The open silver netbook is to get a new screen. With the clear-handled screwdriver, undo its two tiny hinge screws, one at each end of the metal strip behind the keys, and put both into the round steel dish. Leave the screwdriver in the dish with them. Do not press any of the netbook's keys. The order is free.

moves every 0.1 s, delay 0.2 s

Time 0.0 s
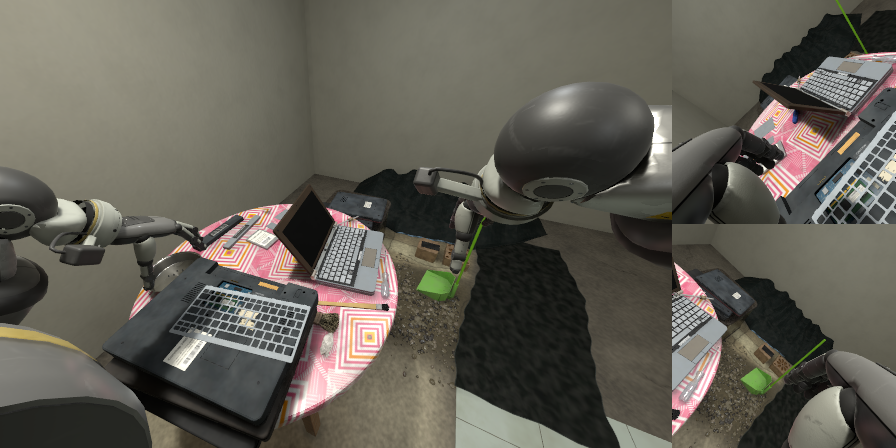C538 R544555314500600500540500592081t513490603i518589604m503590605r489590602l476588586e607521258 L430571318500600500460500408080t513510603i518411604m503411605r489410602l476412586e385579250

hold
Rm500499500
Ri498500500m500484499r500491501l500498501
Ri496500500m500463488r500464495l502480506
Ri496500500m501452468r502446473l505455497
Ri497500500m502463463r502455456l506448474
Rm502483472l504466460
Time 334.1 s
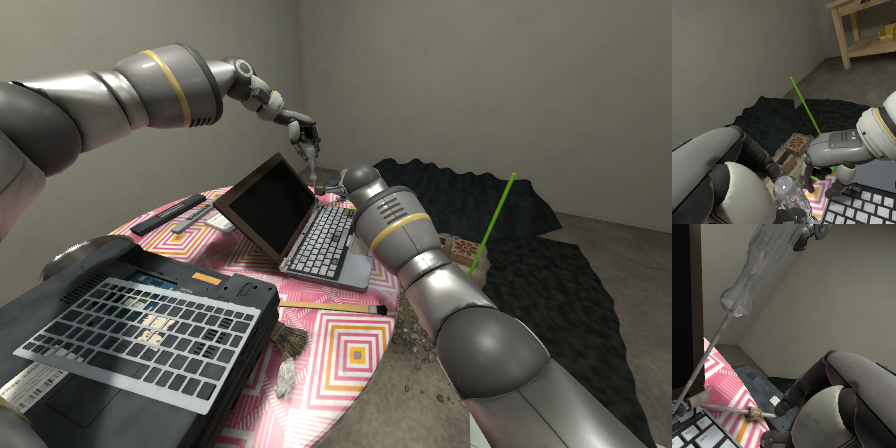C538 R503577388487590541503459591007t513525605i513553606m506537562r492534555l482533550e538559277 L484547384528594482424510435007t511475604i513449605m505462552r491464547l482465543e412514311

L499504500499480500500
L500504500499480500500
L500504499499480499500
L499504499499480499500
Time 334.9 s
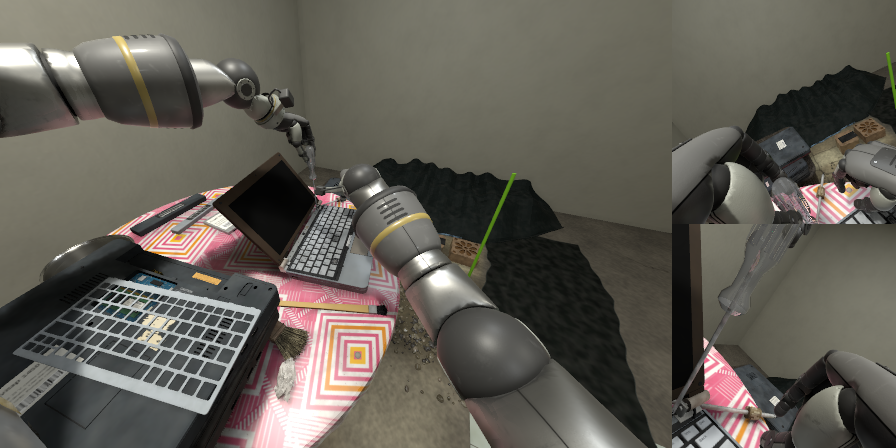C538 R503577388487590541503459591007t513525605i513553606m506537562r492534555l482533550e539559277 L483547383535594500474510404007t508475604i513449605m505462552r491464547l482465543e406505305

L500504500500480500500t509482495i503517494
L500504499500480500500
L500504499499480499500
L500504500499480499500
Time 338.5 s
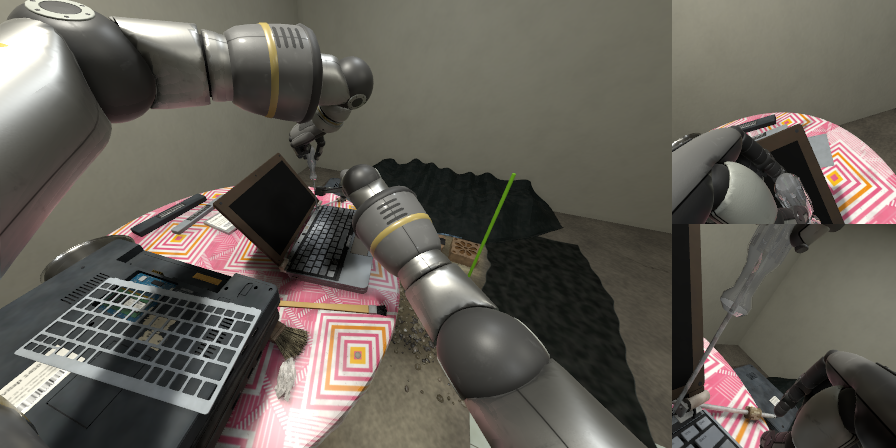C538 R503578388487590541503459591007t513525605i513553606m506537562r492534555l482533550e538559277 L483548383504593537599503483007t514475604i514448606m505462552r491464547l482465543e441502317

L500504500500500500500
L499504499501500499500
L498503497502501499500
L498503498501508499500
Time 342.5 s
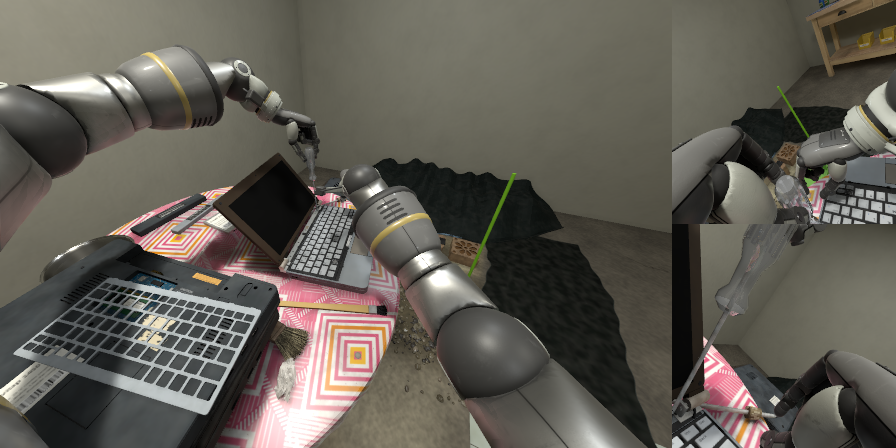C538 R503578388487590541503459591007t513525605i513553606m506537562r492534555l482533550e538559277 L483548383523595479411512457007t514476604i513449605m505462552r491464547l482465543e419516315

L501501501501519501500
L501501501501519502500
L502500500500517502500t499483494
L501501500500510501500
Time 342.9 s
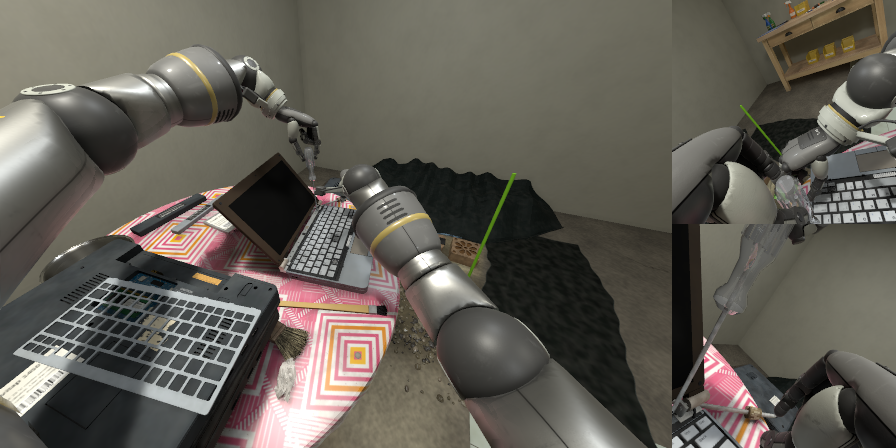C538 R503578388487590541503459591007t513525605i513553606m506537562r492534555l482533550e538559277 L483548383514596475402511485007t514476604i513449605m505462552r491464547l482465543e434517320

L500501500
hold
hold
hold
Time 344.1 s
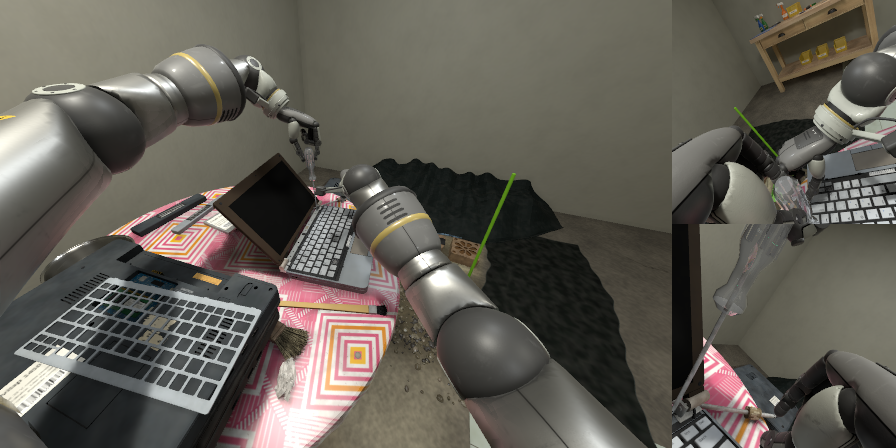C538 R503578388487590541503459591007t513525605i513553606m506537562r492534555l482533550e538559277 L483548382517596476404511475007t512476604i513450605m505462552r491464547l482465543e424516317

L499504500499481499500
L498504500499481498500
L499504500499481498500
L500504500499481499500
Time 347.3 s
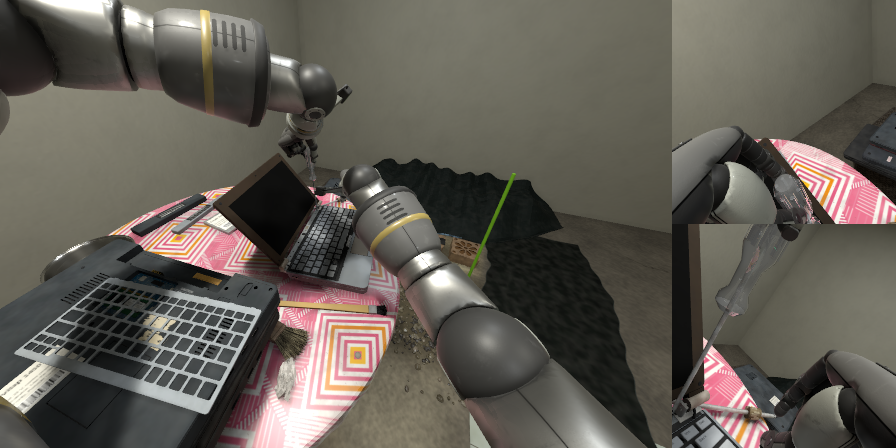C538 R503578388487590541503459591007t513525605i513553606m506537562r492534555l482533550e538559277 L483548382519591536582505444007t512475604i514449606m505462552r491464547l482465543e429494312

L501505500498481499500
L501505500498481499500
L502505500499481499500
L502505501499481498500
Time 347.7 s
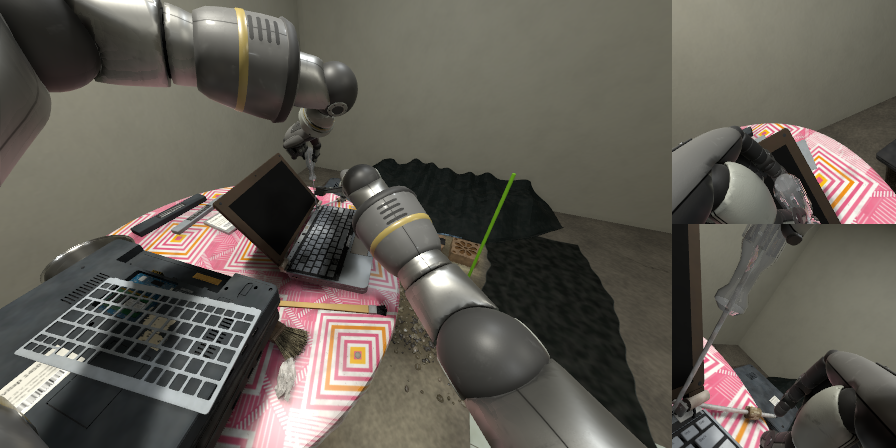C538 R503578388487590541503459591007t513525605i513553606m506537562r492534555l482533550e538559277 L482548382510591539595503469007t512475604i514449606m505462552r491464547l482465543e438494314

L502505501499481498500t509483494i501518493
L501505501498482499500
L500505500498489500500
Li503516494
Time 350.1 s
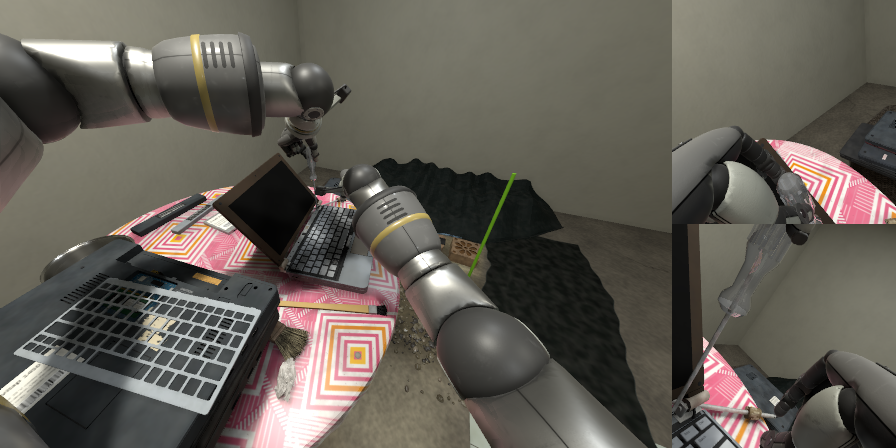C538 R503577388487590541503459591007t513525605i513553606m506537562r492534555l482533550e538559277 L483548382524591533571507430007t518476604i513450605m505462552r491464547l482465543e418506312

L499501501501518501500
L500501501501518501500t498482494i503516494
L500501501501518501500
L500501501501519501500
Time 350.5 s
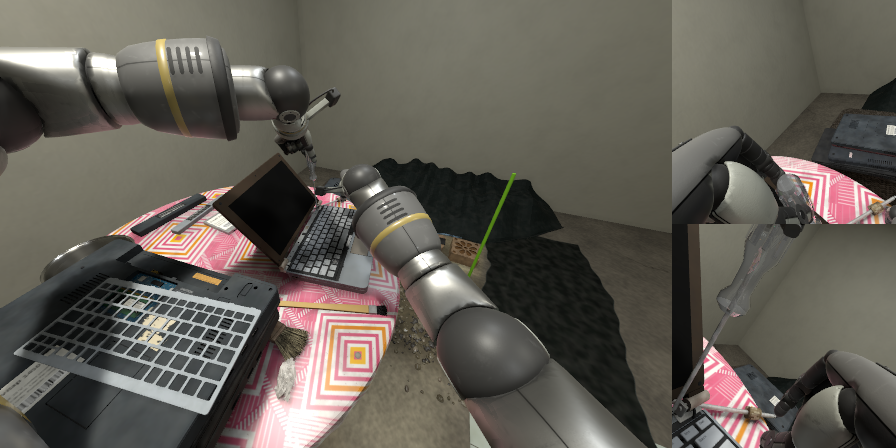C538 R503578388487590541503459591007t513525605i513553606m506537562r492534555l482533550e538559277 L482548382531591527549509413007t517476604i513450605m505462552r491464547l482465543e410508309

L500501501500519501500
L499501502500518501500
L499501502501518502500
L500502501501518502500
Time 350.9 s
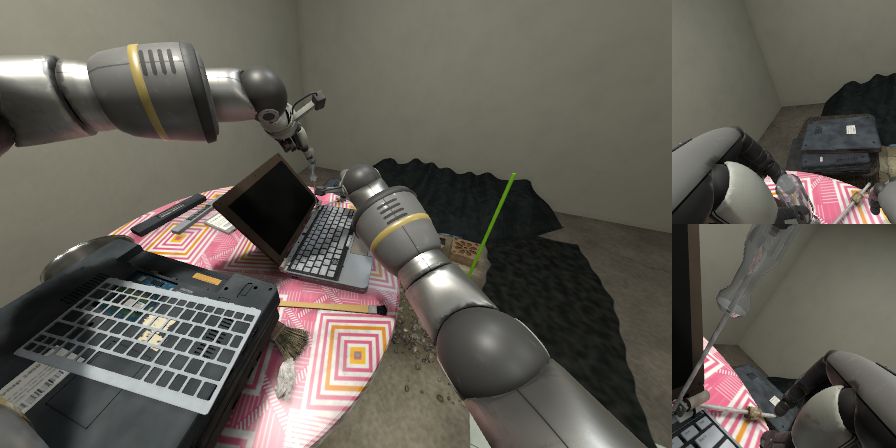C538 R503578388487590541503459591007t513525605i513553606m506537562r492534555l482533550e538559277 L483548382536592518522511403007t515476604i514449605m505462552r491464547l482465543e405510306

L500501501501518501500
L500501501501518501500
L500502501501519501500
L500501501501519501500
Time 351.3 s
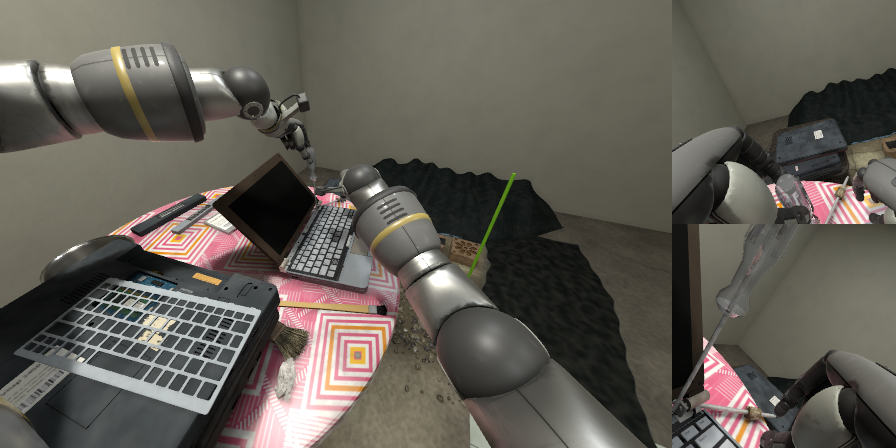C538 R503578388487590541503459591007t513525605i513553606m506537562r492534555l482533550e538559277 L482548382537592510494513401007t515476604i514449605m505462552r491464547l482465543e402511305

L500501502501518502500
L501501502501518502500
L501501501500519501500t499482494i502517493
L500501501500519501500
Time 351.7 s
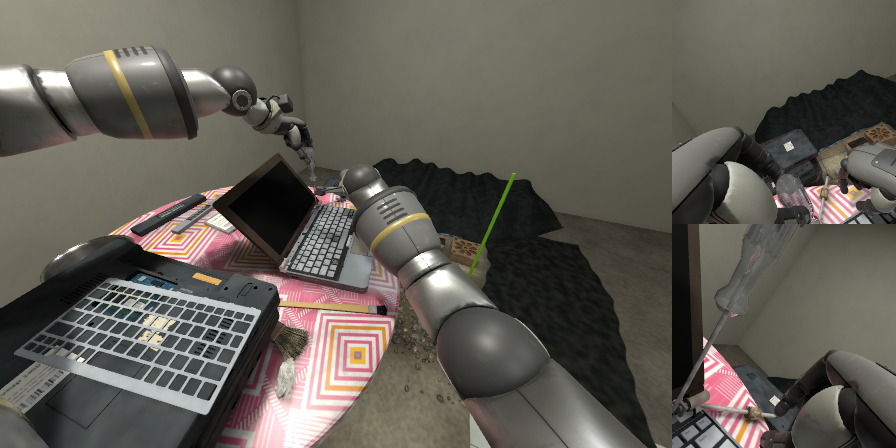C538 R503578388487590541503459591007t513525605i513553606m506537562r492534555l482533550e538559277 L483548382537593501466514407007t515476604i514449605m505462552r491464547l482465543e402512305

L501501501501519502500
L501501500502519502500
L501501500501518501500
L501500501501518501500
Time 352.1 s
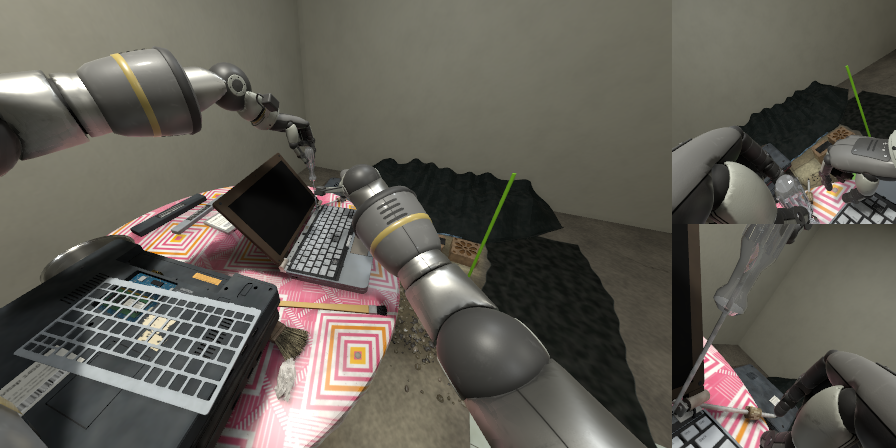C538 R503578388487590541503459591007t513525605i513553606m506537562r492534555l482533550e538559277 L483548382534594491441514421007t514475604i513449605m505462552r491464547l482465543e405515307

L501500501501519502500
L501501501501519502500
L501501501501519502500
L501501500501518501500
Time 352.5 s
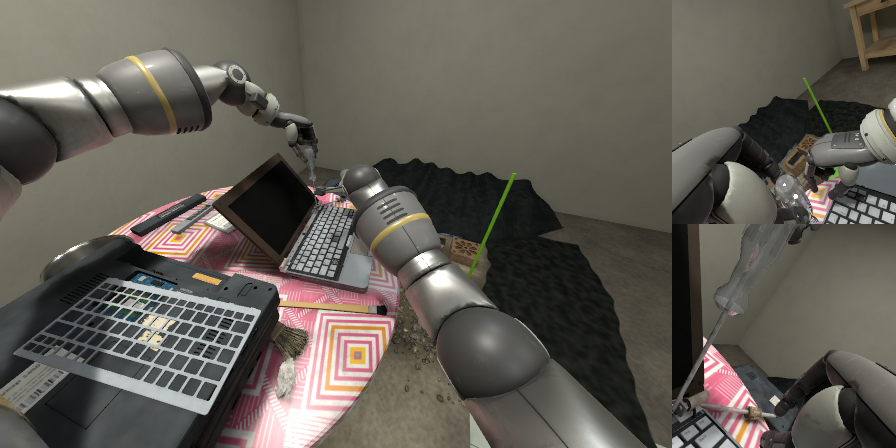C538 R503578388487590541503459591007t513525605i513553606m506537562r492534555l482533550e538559277 L483548382528595484421513441007t514475604i513449605m505462552r491464547l482465543e412517312

L501500500501518501500
L501501501501519502500
L502500501501519502500
L501500500501518502500
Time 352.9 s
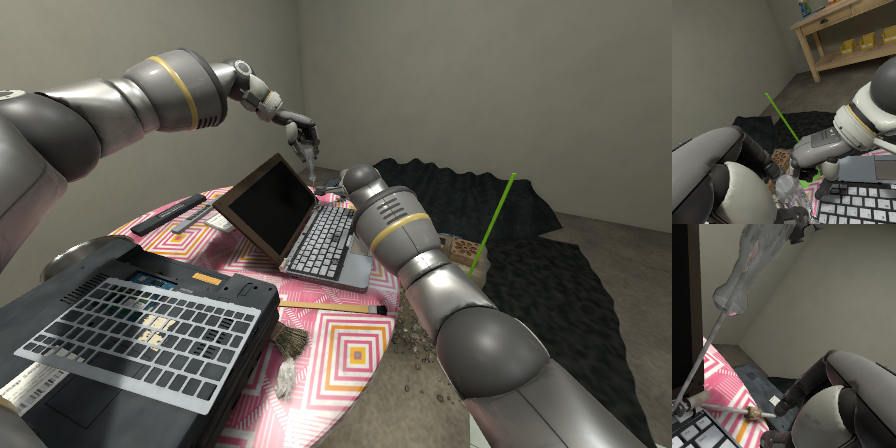C538 R503578388487590541503459591007t513525605i513553606m506537562r492534555l482533550e538559277 L483548382521595478407513466007t514475604i513449605m505462552r491464547l482465543e422518316

L501501500501518501500
L501500500501516501500
L501500500501510501500
hold
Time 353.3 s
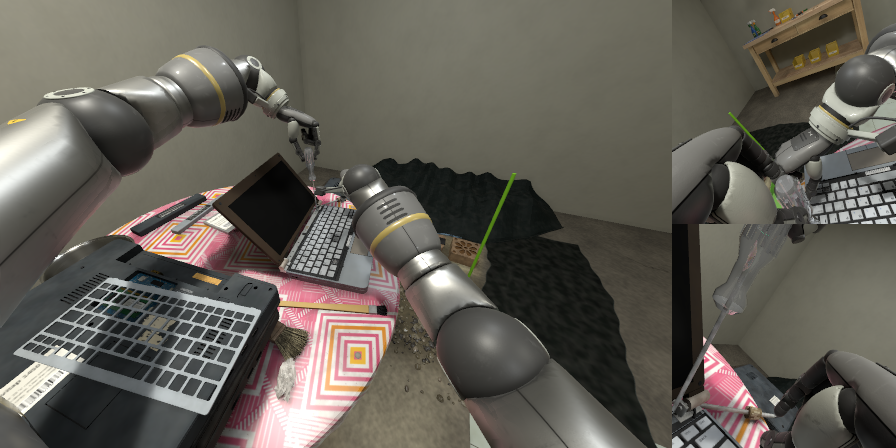C538 R503578388487590541503459591007t513525605i513553606m506537562r492534555l482533550e538559277 L483548382513596475401511493007t514475604i513449605m505462552r491464547l482465543e438518320

hold
hold
hold
L500502500t499483494i503518493
L500502500500498500500
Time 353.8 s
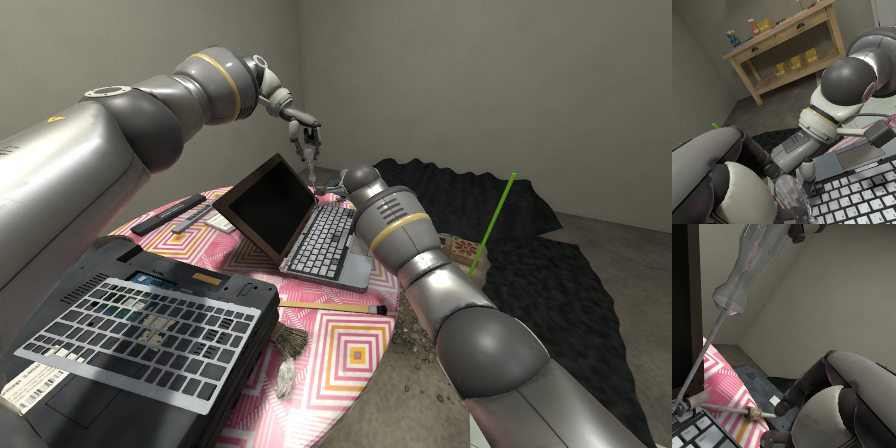C538 R503578388487590541503459591007t513525605i513553606m506537562r492534555l482533550e538559277 L483548382510596475401510499007t514475604i513449605m505462552r491464547l482465543e440517321

L500503501499491500500
L499503501499484499500
L498503500499482499500
L498503500499481499500
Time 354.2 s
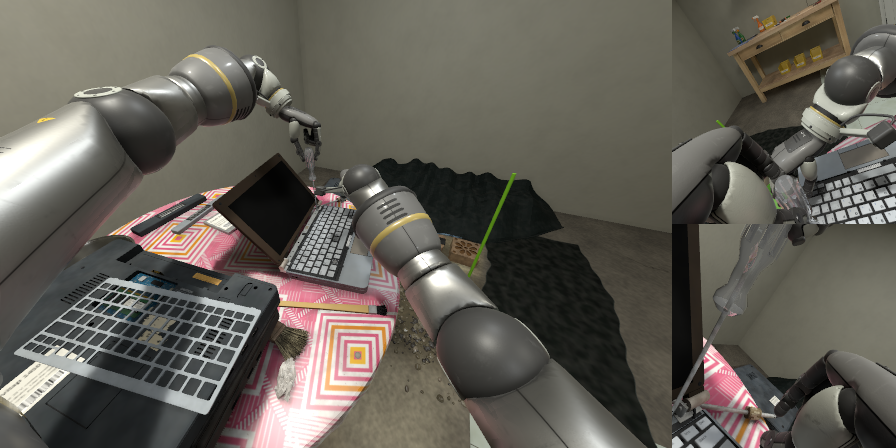C538 R503578388487590541503459591007t513525605i513553606m506537562r492534555l482533550e538559277 L483548382513596475401511490007t513476604i513449605m505462552r491464547l482465543e431518319

L499504500499481499500
L499504500499481498500
L499503500499481498500
L499504500499481498500t503483495
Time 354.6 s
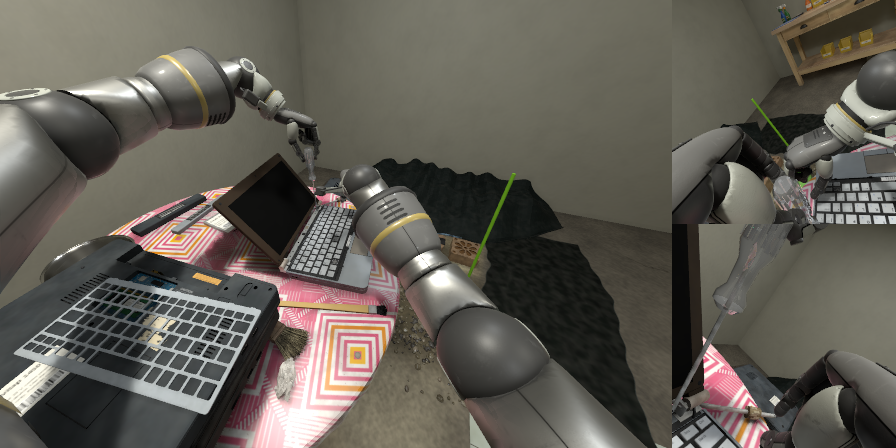C538 R503578388487590541503459591007t513525605i513553606m506537562r492534555l482533550e538559277 L483548382521595479408512462007t511475604i513449605m505462552r491464547l482465543e418517315

L499504500499480499500
L499504500498480499500t505483495
L499504499498481498500
L499505499499481498500
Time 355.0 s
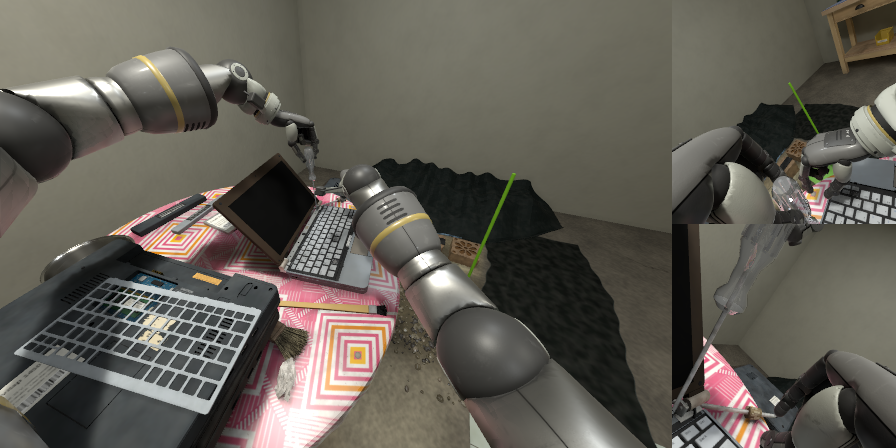C538 R503578388487590541503459591007t513525605i513553606m506537562r492534555l482533550e538559277 L483548382528595485423513437007t510475604i513449605m505462552r491464547l482465543e409516310

L500505500499481499500
L500505500499481499500
L499505499499481499500t506482494i503517493
L499505499499481499500
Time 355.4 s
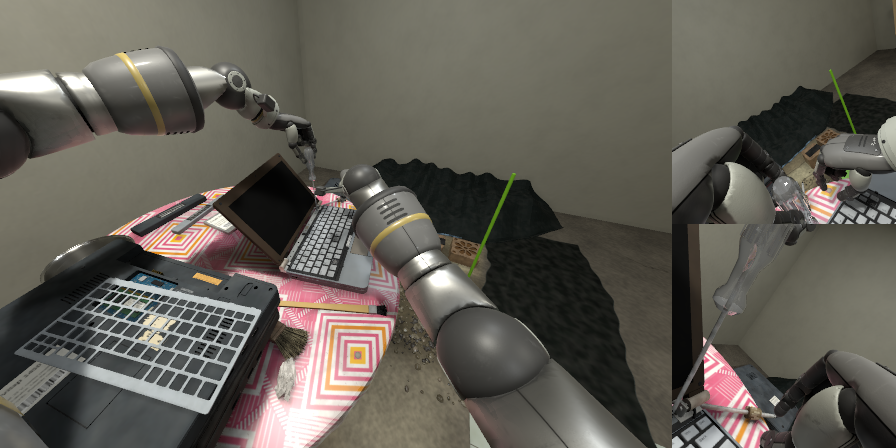C538 R503578388487590541503459591007t513525605i513553606m506537562r492534555l482533550e538559277 L483548382534594493444514418007t510475604i513449605m505462552r491464547l482465543e404512306

L500505500499480499500
L500505500498480498500t507483495
L499506499498481498500
L499506499499481499500
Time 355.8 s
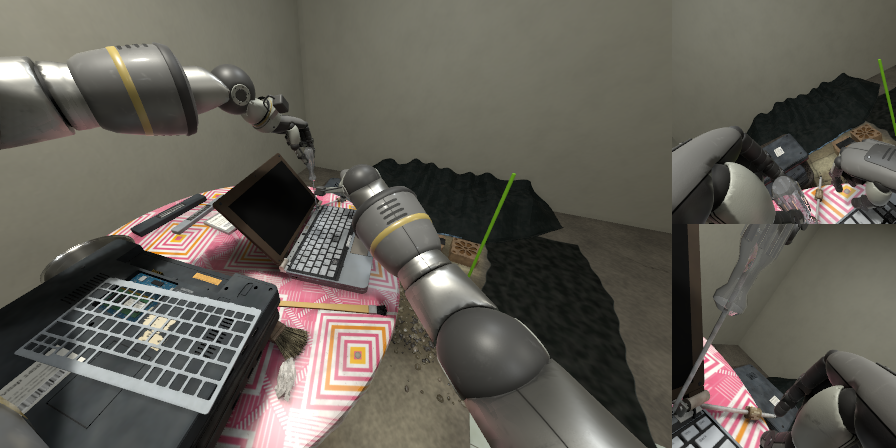C538 R503578388487590541503459591007t513525605i513553606m506537562r492534555l482533550e538559277 L483548382537593502470514406007t509475604i513449605m505462552r491464547l482465543e403508304

L500505500499480499500t508482495
L500505500498480499500
L500505500498480499500
L500506499499480499500
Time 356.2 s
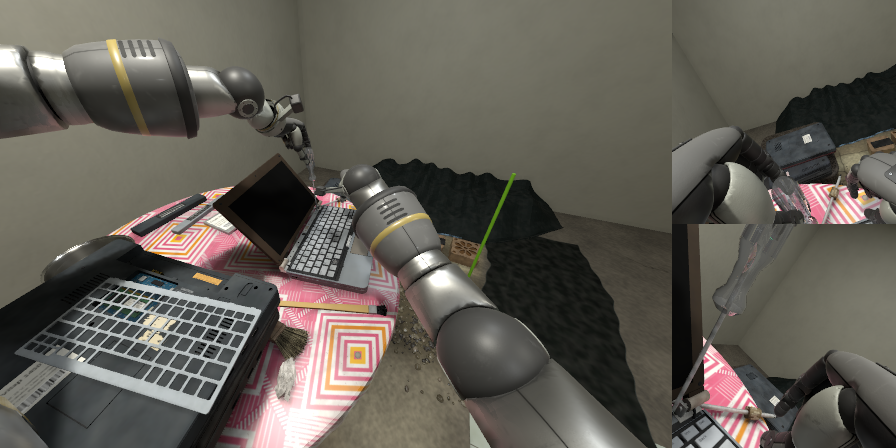C538 R503578388487590541503459591007t513525605i513553606m506537562r492534555l482533550e538559277 L483548382538592511498513401007t509475604i513449605m505462552r491464547l482465543e404505304

L500506499499480499500t510482494i503516494
L500505500499481499500
L500505500499481499500
L500506500498480499500
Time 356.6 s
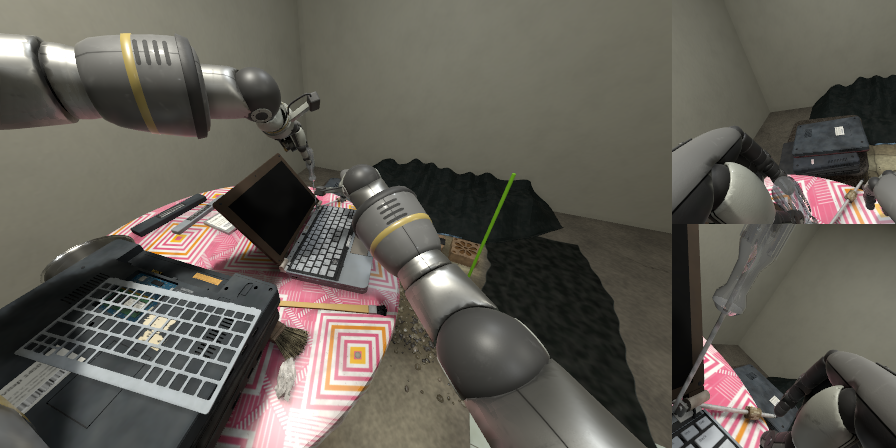C538 R503577388487590541503459591007t513525605i513553606m506537562r492534555l482533550e538559277 L483548382535591520526511404007t510475604i514449605m505462552r491464547l482465543e408503306

L500505500498480499500i502518493
L501505499499480499500
L501506499499480499500
L501506500498480499500t510484495i499519492
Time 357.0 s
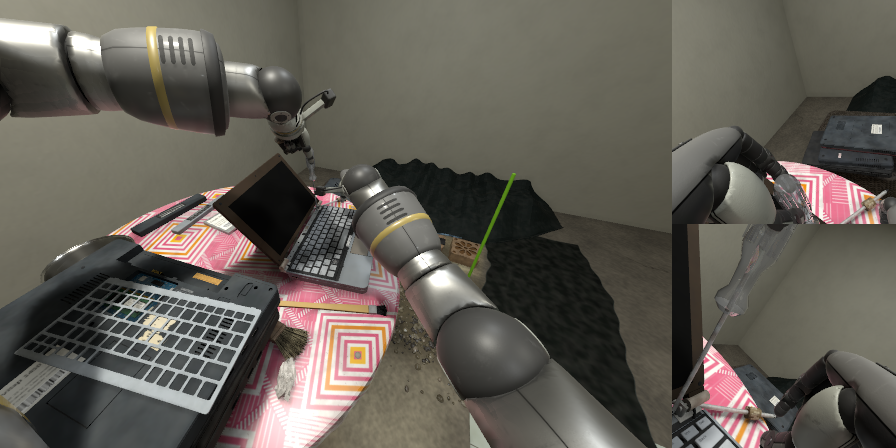C538 R503578388487590541503459591007t513525605i513553606m506537562r492534555l482533550e538559277 L482548382530591528552509415007t511474604i517448606m505462552r491464547l482465543e415500309

L500505500498480499500
L500505500499480499500
L501506500499481499500
L501505500498481499500
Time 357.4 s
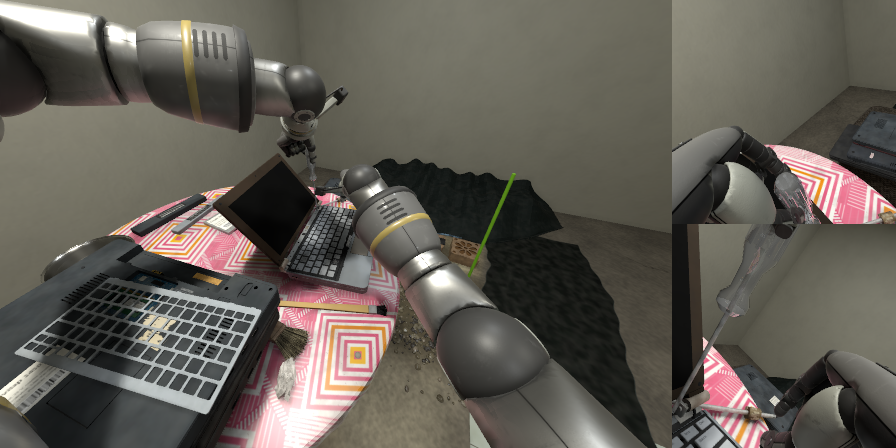C538 R503577388487590541503459591007t513525605i513553606m506537562r492534555l482533550e538559277 L482548382523591535575506434006t511474603i517448606m505462552r491464547l482465543e423498312

L501505500498480499500
L501505500498480499500
L501505500498480499500
L501505500499480499500
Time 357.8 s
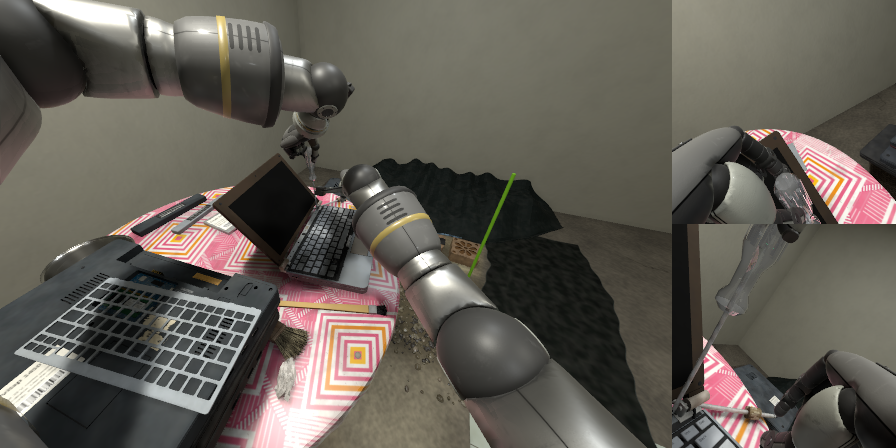C538 R503578388487590541503459591007t513525605i513553606m506537562r492534555l482533550e538559277 L483548382515591539590503457007t511474604i517448606m505462552r491464547l482465543e432497314

L501505500499481499500
L501505500499482499500
L501505501499489500500
L500505501499496500500
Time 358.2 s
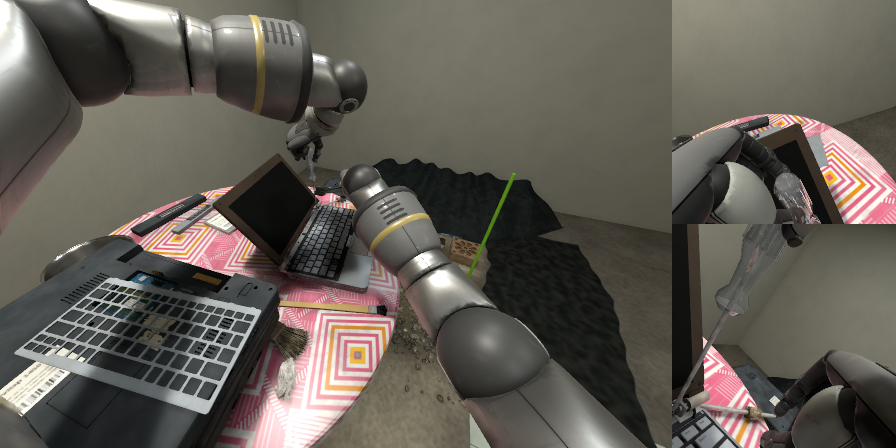C538 R503577388487590541503459591007t513525605i513553606m506537562r492534555l482533550e538559277 L483548381506591540599501484007t511474604i517448606m505462552r491464547l482465543e441498316

hold
hold
Le498511503
hold
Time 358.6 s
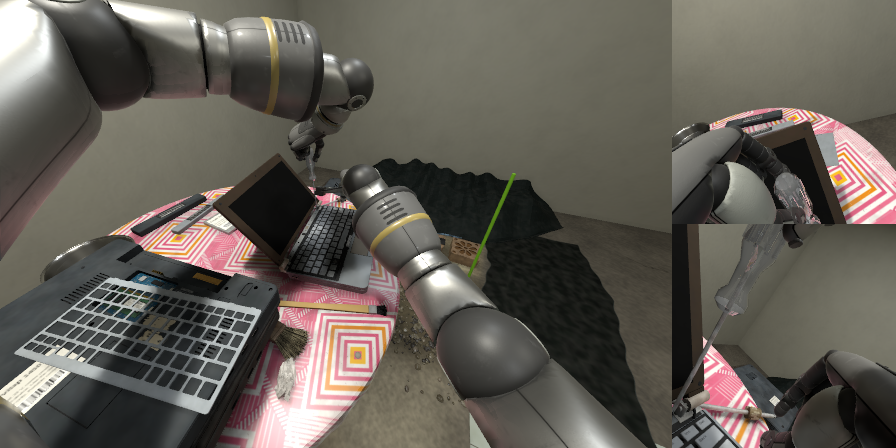C538 R503577388487590541503459591007t513525605i513553606m506537562r492534555l482533550e538559277 L483548381503592540600501490007t512474604i517448606m505462552r491464547l482465543e441498316

hold
hold
L500504501
L499503501499501501500
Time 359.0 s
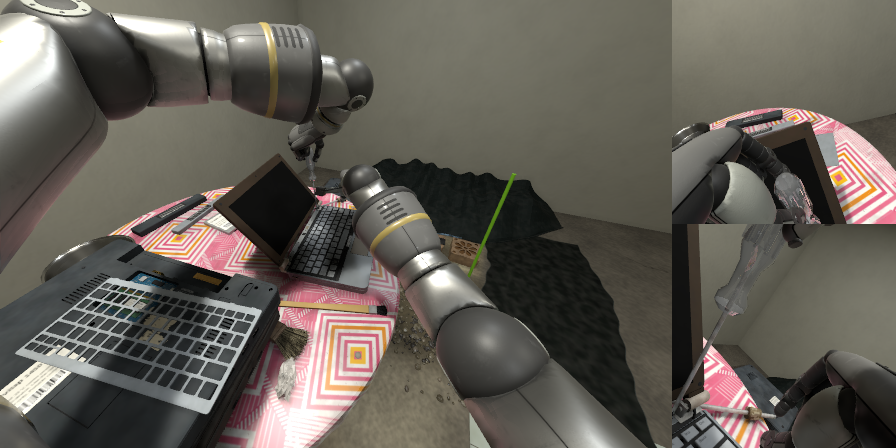C538 R503578388487590541503459591007t513525605i513553606m506537562r492534555l482533550e538559277 L483548381503591540600501490007t512474604i517448606m505462552r491464547l482465543e441501317

L499503500500508501500
L499502500500515501500
L498502501500518501500
L499502501501519501500
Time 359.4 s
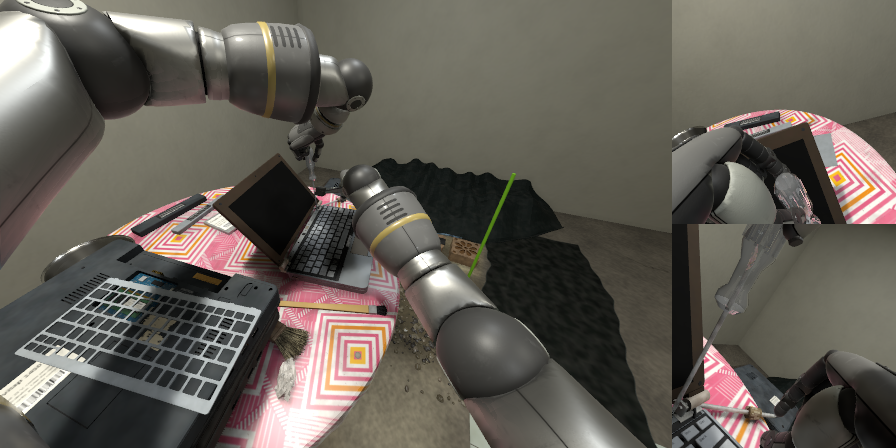C538 R503578388487590541503459591007t513525605i513553606m506537562r492534555l482533550e538559277 L482548381506592540598502482007t512474604i517448606m505462552r491464547l482465543e437500316

L500501500501519501500
L499500501501518502500
L499501501501518501500t499481494i500516493
L499501501501519501500
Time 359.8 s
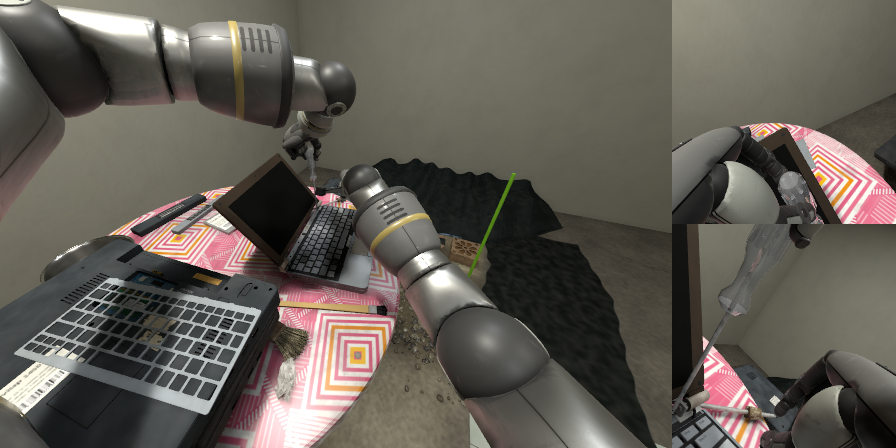C538 R503578388487590541503459591007t513525605i513553606m506537562r492534555l482533550e538559277 L482548381515591538589504455008t520476604i516450605m505462552r491464547l482465543e428499314

L499501501501519501500
L500501501500518501500i502514495
L500501501500518501500
L500502501501518501500t498482494
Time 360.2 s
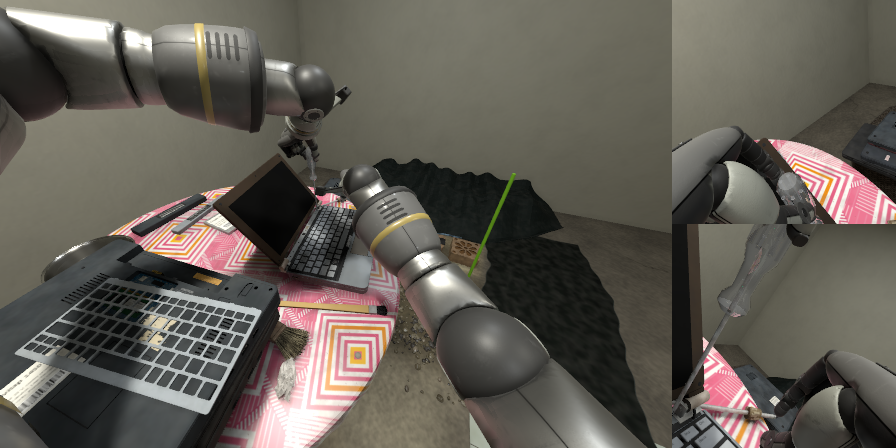C538 R503578388487590541503459591007t513525605i513553606m506537562r492534555l482533550e538559277 L482548382523591534572507431007t520476604i513451605m505462552r491464547l482465543e420500311

L499501501501519501500
L499501501501519501500t497483494i503516494
L499502501501518501500
L500502501500518501500
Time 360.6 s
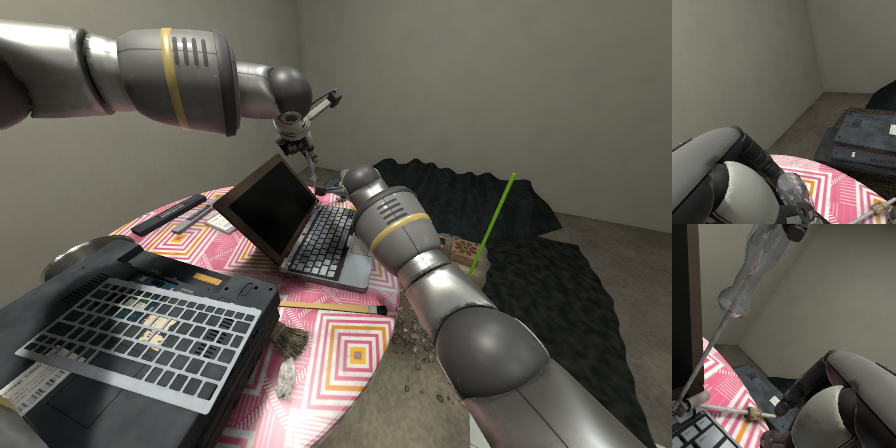C538 R503578388487590541503459591007t513525605i513553606m506537562r492534555l482533550e538559277 L482548382530591527550509414007t519475604i513450605m505462552r491464547l482465543e412502308

L500501501500519501500
L499501501500518501500
L500501501501518501500t498482494
L500501502501519501500
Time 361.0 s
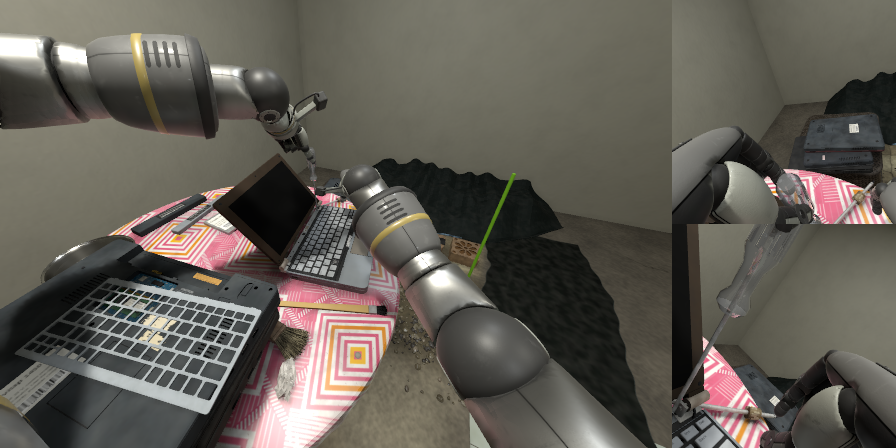C538 R503578388487590541503459591007t513525605i513553606m506537562r492534555l482533550e538559277 L482548382535592519523511403007t517476604i514450605m505462552r491464547l482465543e406505306

L500502502500519501500
L500502501500518501500
L500501501501518501500
L500501501501518501500
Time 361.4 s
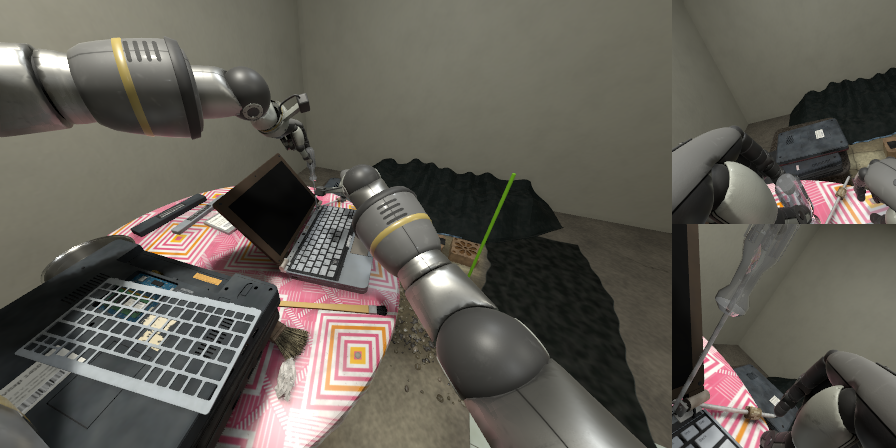C538 R503578388487590541503459591007t513525605i513553606m506537562r492534555l482533550e538559277 L483548382537592509495512401007t516476604i514449605m505462552r491464547l482465543e403506304

L500501501500518502500
L500502501501519502500
L501502501501519501500
L500501501501519501500t499483494i503517493
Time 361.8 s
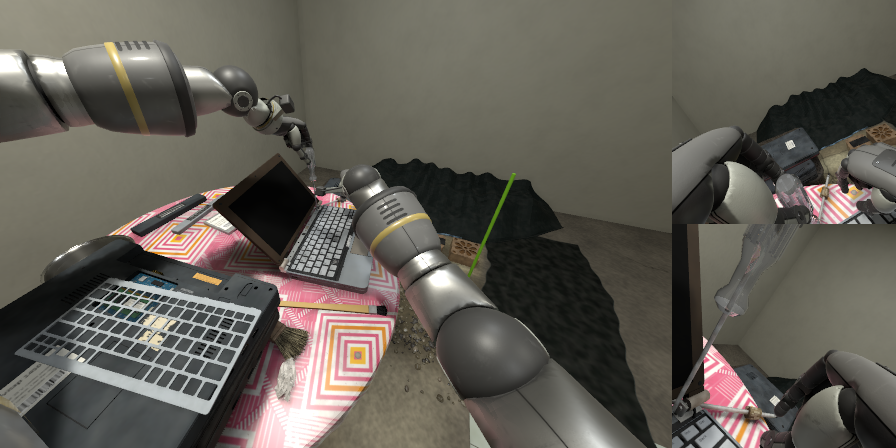C538 R503578388487590541503459591007t513525605i513553606m506537562r492534555l482533550e538559277 L483548382536593500467513406007t515476604i514449605m505462552r491464547l482465543e403509304

L501501501501519502500
L501502501501519502500
L501501501501519502500
L501501501501518502500
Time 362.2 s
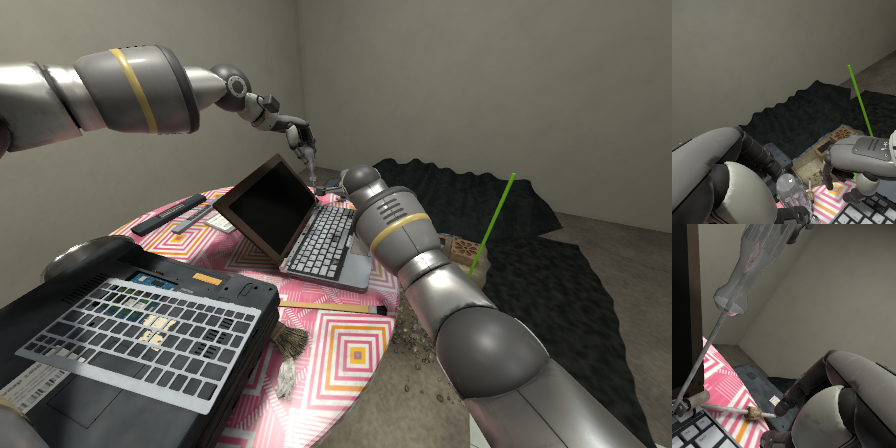C538 R503578388487590541503459591007t513525605i513553606m506537562r492534555l482533550e538559277 L483548382534594492442514420007t513476604i516449605m505462552r491464547l482465543e406512307

L501501501501518501500
L501501501501519501500
L501501501501519502500t503483495
L502501500501519502500
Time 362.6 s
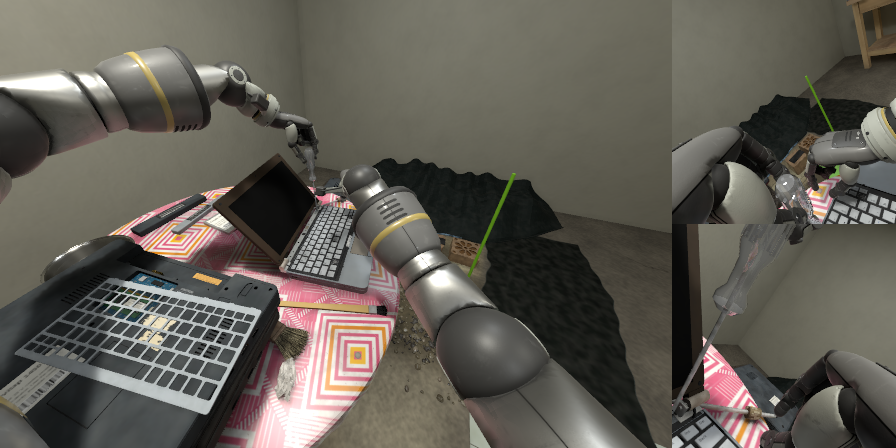C538 R503578388487590541503459591007t513525605i513553606m506537562r492534555l482533550e538559277 L483548382529595484422514439007t513475604i516449606m505462552r491464547l482465543e412515311

L501501500501519501500
L501501501501518501500
L501501501501518502500
L501501500501519502500t503482494
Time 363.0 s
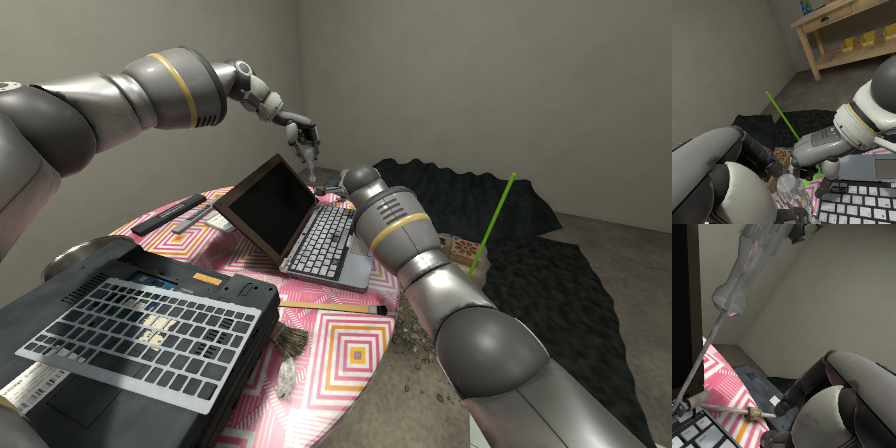C538 R503578388487590541503459591007t513525605i513553606m506537562r492534555l482533550e538559277 L483548382521595478407513465007t513476604i516449605m505462552r491464547l482465543e421516316

L502501500501519502500
L502501500500516501500
L501501500500510501500
hold
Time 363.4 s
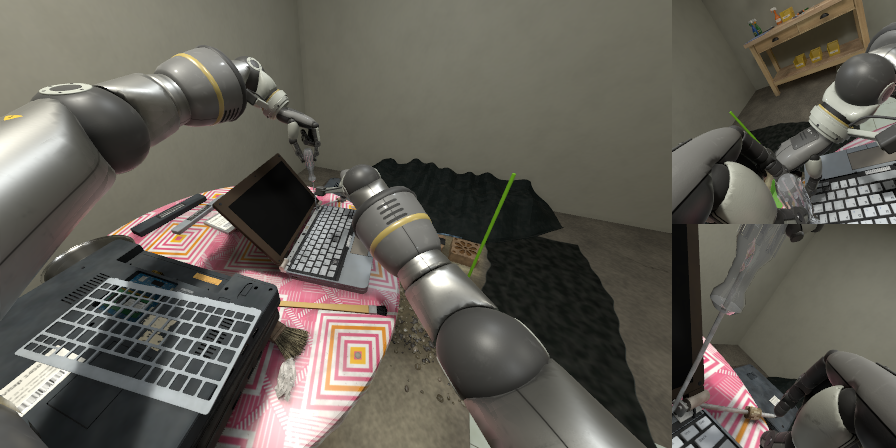C538 R503578388487590541503459591007t513525605i513553606m506537562r492534555l482533550e538559277 L483548382512596475401510492007t514476604i516449606m505462552r491464547l482465543e437517320

hold
hold
hold
hold
L500502501500498500500
